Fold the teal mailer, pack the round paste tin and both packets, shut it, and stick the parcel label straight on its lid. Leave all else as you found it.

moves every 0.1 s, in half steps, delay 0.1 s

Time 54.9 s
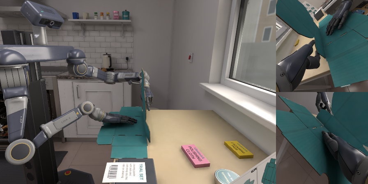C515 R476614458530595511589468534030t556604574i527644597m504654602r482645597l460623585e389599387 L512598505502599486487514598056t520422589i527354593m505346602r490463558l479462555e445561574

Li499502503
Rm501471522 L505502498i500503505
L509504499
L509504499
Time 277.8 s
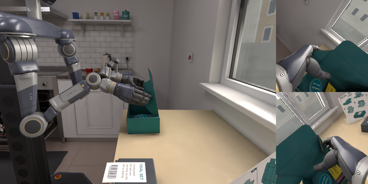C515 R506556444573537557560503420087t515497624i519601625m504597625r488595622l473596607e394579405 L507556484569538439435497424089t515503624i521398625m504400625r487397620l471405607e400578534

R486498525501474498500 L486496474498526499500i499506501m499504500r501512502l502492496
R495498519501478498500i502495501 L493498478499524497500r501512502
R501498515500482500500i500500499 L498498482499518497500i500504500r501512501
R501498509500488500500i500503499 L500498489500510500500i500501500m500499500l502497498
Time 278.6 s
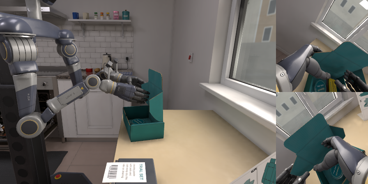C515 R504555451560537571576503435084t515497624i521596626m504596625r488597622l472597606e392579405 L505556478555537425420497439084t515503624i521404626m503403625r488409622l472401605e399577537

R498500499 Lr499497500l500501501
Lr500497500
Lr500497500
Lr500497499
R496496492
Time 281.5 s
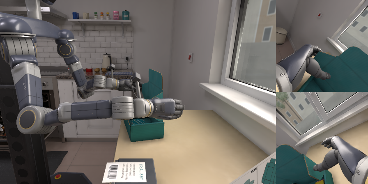C515 R531556408527530591596493474084t515497624i521596626m504596625r488597622l472597606e416561377 L507557479589528466463504407085t515503624i521403625m503403625r487403621l472403606e409576529

hold
hold
hold
R489498517499490502500t500505500i500496500m500495500r500496500l500486503
R481498533497480501500
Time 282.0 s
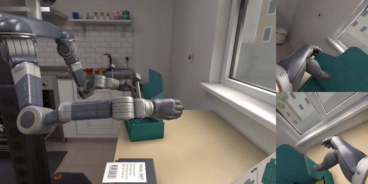C515 R531556409526531592596494475084t515497624i521596626m504596625r488597622l472597606e417561377 L507557480589528466463504407085t515503624i521403625m503403625r487403621l472403606e409576529

R482498536498478499500t500505500i500496500m500495500r500496500l500488502
R486498531498478499500t500504500i500496500m500495500r500496500l500493501
R489498528498478499500t500504500i500496500m500495500r500496500l500493500
R490498526498480499500t500504500i500496500m500495500r500496500
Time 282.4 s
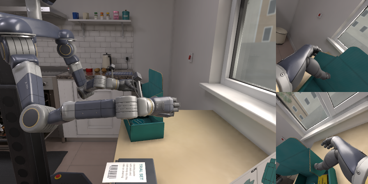C515 R528556415512532594599494489072t515504625i521591626m504590625r488592622l472581609e419559377 L507557480589528466463504407085t515503624i521403625m503403625r487403621l472403606e409576529

R489498517498488499500t500504500i500495500m500495500r500495500l500495500
R489498507t500504500i500495500m500495500r500495500l500494500
R490500503500498500500t500504500i500495500m500495500r500495500l500494500
R491500501t500504500i500495500m500495500r500495500l501495500
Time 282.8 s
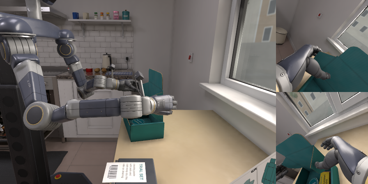C515 R526556418503533594600493499060t515509625i521585626m504584625r488586622l472574609e422558377 L507557480589528466463504407085t515503624i521403625m503403625r487403621l472403606e409576529

R491498501t500504500i500495500m500495500r500495500l501495500
R492498504t500504500i500495500m500495500r500495500l500495500
R494498517498488499500t500504500i500495500m500495500r500495500l500495500
R497498531498476499500t500505500i500495500m500495500r500495500l500495500
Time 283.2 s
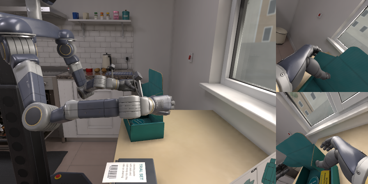C515 R524556418503532595600493499049t515514624i521579626m504577625r488580622l473567609e421558377 L507557480589528466463504407085t515503624i521403625m503403625r487403621l472403606e409576529

R499498536498470499500t500505500i500495500m500495500r500495500l500495500
R499498536498472499500t500505500i500499500m500501500r500495500l500495500
R498496533498482499500t500505500m500501500r500495500l500495500 Li501501500
R496496528500492500500t500505500i500502500r500495500l500495500 L497498501
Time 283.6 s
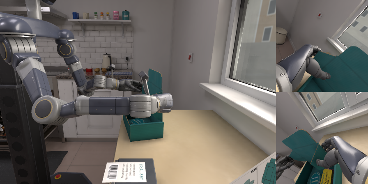C515 R524556426483534592598493521039t514520624i521574626m504574625r488573622l472560609e431551380 L507557480590528466463504407085t515503624i521402625m503403625r487403621l472403606e409576529

R498498523t501507499i500495499m500497500l500511500 Li501502500
R499498521r500498499
R499498519t501507498i500493499m500496499l500511500
R500498517t501506499m500496499r500496499l501505500 Li499502501
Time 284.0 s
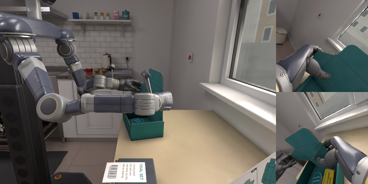C515 R524556430481534592597493523032t514526624i521573625m504574626r488573622l472563608e431551381 L506557480590528466463504407085t515503624i522403625m503403625r487403621l472402606e409576529

R501498515t501506499i499494499m500495499r500496499l501503501e506494500
R501496515t501506499i499494499
R500496513t501507498i500493499m500495499r500496499l502502501
R499498515t501507498i500493499m500495499
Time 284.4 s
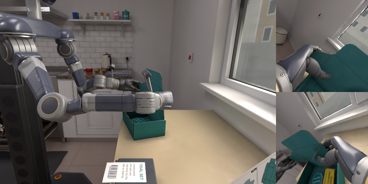C515 R525556432481534592597493522026t515530623i521570625m504572625r487572622l471562608e432551381 L506557480590529466463505407085t515503624i521403625m503403625r487403621l472401605e409576529

R500498513t501507498i500493499m500494499r500496499l502502500
R498498512t500507499i500493499r500496499 Ll501503501
Rt500508498i500492498m500494498r500496499l502502501 Ll501504502
R493498508t500509498i500492498m500494498r501496499l502502501
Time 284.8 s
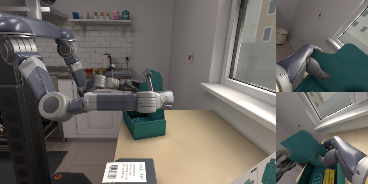C515 R526556433481534592597493522019t515534622i521567625m504569625r487570621l472560608e433551381 L506557480590529466463505407085t515503624i521403626m503403625r487403621l471400605e409576529

Rt500509497i499491498m500493498l502501501 Ll502504502
Rt501508497i499491498r500496499 Ll502505502
Rt501509498i499490498m500493499l502502501 Ll502505502
Rt501509497i500490497m501493498r500496500 Ll502505502
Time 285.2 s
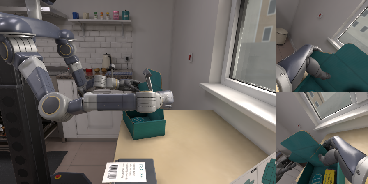C515 R525556433482534592597493522012t515539621i521564624m504566624r488568621l472557608e432551381 L506557480590529466464505407084t515503624i521404626m503403625r487403621l472401605e409576529

Rt501510497i500489497m501493498l502503501 Ll502506502
Rt501511496i500488497m501492498r500496499l502502501 Ll502505502
Rt501511496r500495499 Li500499500
Rt501512496i499489497m500492498l502502501
